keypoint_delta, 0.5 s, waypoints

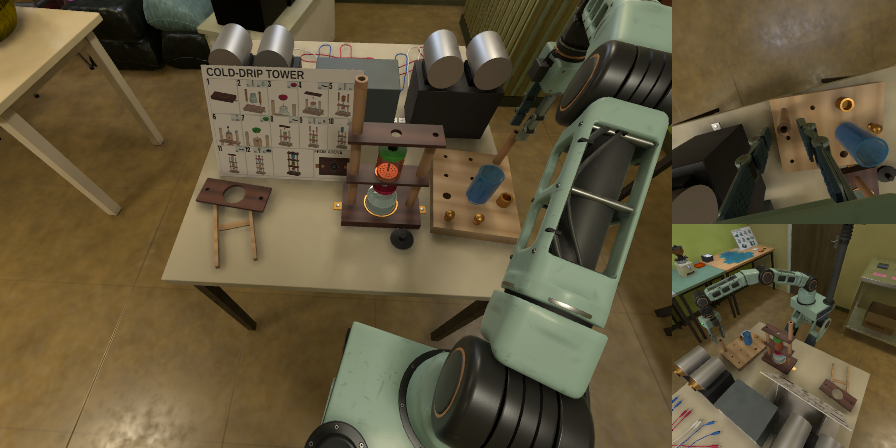R 474 524 606, 1 100 0, -6 0 -100, 45. Base. Camera 696, 0 86 51, 100 0 0

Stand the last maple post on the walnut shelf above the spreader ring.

R500533499498499463502499543 B500500500
